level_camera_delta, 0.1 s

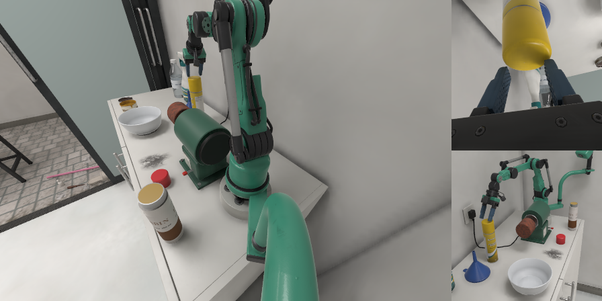R -130 161 680, -20 86 48, -92 0 -39, 40. Camera 395, 0 65 76, 100 0 0

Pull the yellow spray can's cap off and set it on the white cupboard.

R500500500500500500535
